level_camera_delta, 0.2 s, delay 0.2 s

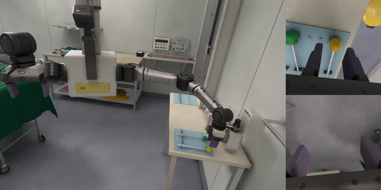R -395 280 549, 0 100 0, -98 0 -19, 94. L 425 593 701, -4 100 1, -16 0 -99, 40. Base. Camera 1464, 3 43 90, 100 -7 0

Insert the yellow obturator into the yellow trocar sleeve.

R500500500 L500504493500500505500
